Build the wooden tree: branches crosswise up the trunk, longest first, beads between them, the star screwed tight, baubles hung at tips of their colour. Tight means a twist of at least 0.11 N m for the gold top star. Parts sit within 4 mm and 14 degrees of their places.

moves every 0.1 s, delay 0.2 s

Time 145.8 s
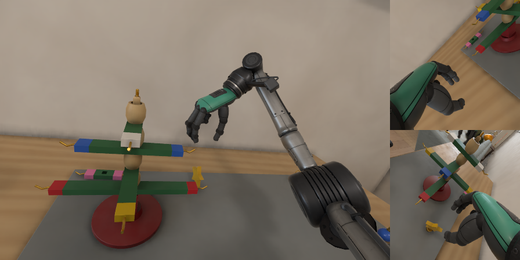C522 R519549364501600499407500463051t515514625i524580626m506580626r490540566l478539559e568546314 L416553292503600500500500400041t515481624i524425625m506425625r490460566l478461560e392561210 E469505

L520505556501496497500
L519511554501496497500
L518518553501496497500
L518524552502496497500
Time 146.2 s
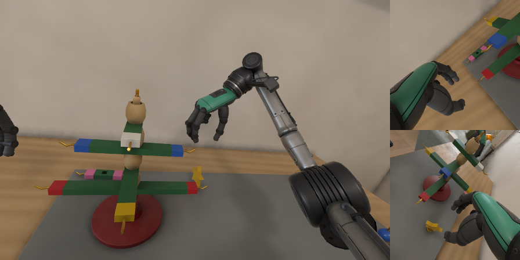C522 R519549364500600499407500463051t515514625i524580626m506580626r490540566l478539559e568546314 L425554316508600500505499400042t515482624i524425625m506424625r490460566l478461560e401557229 E469505

L517527551502496497500
L517529550501496497500
L517529549501496497500
L515528544502496497500
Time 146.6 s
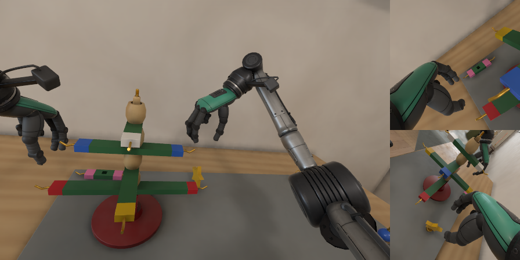C522 R519549364501600499407500463051t515514625i524580626m506580626r490540566l478539559e568546314 L432563339513599500511499401042t515482624i524425625m506424625r490460566l478461560e413556242 E469505

L513527536502497498500
L508521523502498499500
L504514512e507497504
L500507504
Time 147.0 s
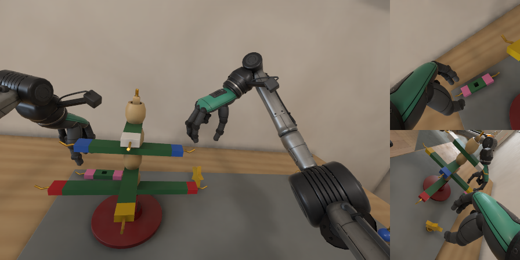C522 R519549364500600499407500463051t515514625i524580626m506580626r490540566l478539559e568546314 L439575358518598501515498401042t515482624i524425625m506424625r490460566l478461560e428552252 E469505

L499502501501499500500
hold
hold
L500504499500500499500
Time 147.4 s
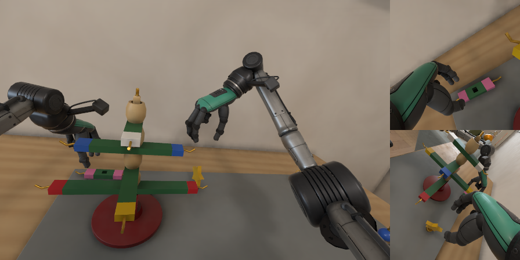C522 R519549364500600499407500463051t515514625i524580626m506580626r490540566l478539559e568546314 L440579361518598503516500401042t515482624i524425625m506424625r490460566l478461560e430551253 E469505

L499510499
L499518499500499499500
L500524499t500497500i500503500m500503500
L500521499t500495500i500505500m500505500
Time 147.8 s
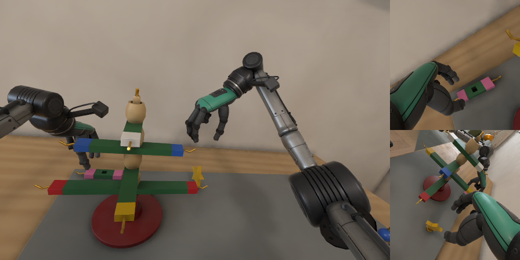C522 R519549364500600499407500463051t515514625i524580626m506580626r490540566l478539559e568546314 L440581361519598503517500401042t515482624i524425625m506424625r490460566l478461560e429553253 E469505

L500515500i500505500m500505500
L500507500t500496500i500505500m500505500
Lt500497500i500505500m500505500
L500501499t500497500i500505500m500505500
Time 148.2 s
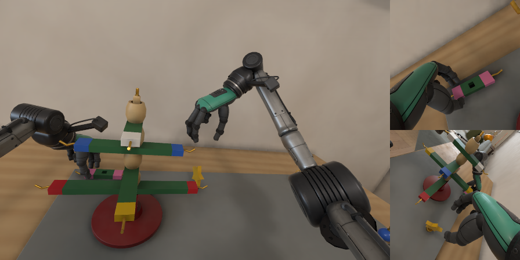C522 R519549364500600499407500463051t515514625i524580626m506580626r490540566l478539559e568545314 L440590361519598503517500402034t515478624i524430625m506429625r490460566l478461560e429557252 E469505

Lt500497500i500505500m500506500
Lt500496500i500501500m500506500
Lt500501500m500506500
Lm500507499
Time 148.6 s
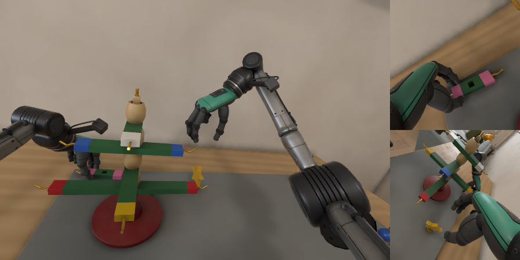C522 R519549364500600499407500463051t515514625i524580626m506580626r490540566l478539559e568546314 L440590361519598503517500402026t515475624i524435626m506433626r490460566l478461560e429557252 E469505

Lt500495499i499504499m500504498
Lt501487497i499506498m500504497r500500498l501499498
Lt501482496i499508498m500506497r500500497
Lt501482496m499507498r500500497l501500497
